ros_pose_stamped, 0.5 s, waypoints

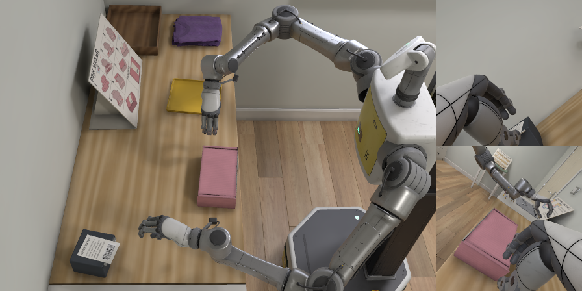R 627 -192 904, 2 14 -99, 12 98 14, 30, tips 15 27 135, 25 74 135, 6 74 135, -11 74 132. L 838 256 911, 73 -19 -65, -63 17 -76, 26, tips 15 -29 134, 24 -72 136, 7 -72 135, -11 -72 131. Base. Camera 687 1075 2292, -4 -65 -76, -100 3 3
right_pose: {position: {x: 0.6270, y: -0.1916, z: 0.9043}, orientation: {x: 0.062, y: 0.996, z: 0.069, w: 0.005}}
right_gripper: {position: 0.0302}
right_thumb: {thumb_x: 0.0147, thumb_y: 0.0274, thumb_z: 0.1346}
right_index: {index_x: 0.0247, index_y: 0.0738, index_z: 0.1354}
right_middle: {middle_x: 0.0063, middle_y: 0.0738, middle_z: 0.1352}
right_ring: {ring_x: -0.0110, ring_y: 0.0744, ring_z: 0.1316}
left_pose: {position: {x: 0.8376, y: 0.2563, z: 0.9113}, orientation: {x: -0.556, y: 0.720, z: -0.327, w: 0.256}}
left_gripper: {position: 0.0263}
left_thumb: {thumb_x: 0.0151, thumb_y: -0.0294, thumb_z: 0.1339}
left_index: {index_x: 0.0245, index_y: -0.0717, index_z: 0.1357}
left_middle: {middle_x: 0.0067, middle_y: -0.0720, middle_z: 0.1353}
left_ring: {ring_x: -0.0111, ring_y: -0.0719, ring_z: 0.1310}
base: {forward: 0.0000, left: 0.0000, turn_left: 0.000}

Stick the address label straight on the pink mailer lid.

right_pose: {position: {x: 0.6273, y: -0.1915, z: 0.9041}, orientation: {x: 0.062, y: 0.996, z: 0.070, w: 0.005}}
right_gripper: {position: 0.0297}
right_thumb: {thumb_x: 0.0146, thumb_y: 0.0270, thumb_z: 0.1340}
right_middle: {middle_x: 0.0063, middle_y: 0.0732, middle_z: 0.1355}
left_pose: {position: {x: 0.8852, y: 0.3174, z: 0.8963}, orientation: {x: -0.549, y: 0.730, z: -0.325, w: 0.245}}
left_gripper: {position: 0.0267}
left_thumb: {thumb_x: 0.0149, thumb_y: -0.0295, thumb_z: 0.1339}
left_index: {index_x: 0.0244, index_y: -0.0716, index_z: 0.1357}
left_middle: {middle_x: 0.0067, middle_y: -0.0715, middle_z: 0.1359}
left_ring: {ring_x: -0.0111, ring_y: -0.0720, ring_z: 0.1310}
base: {forward: -0.0001, left: -0.0002, turn_left: 0.000}
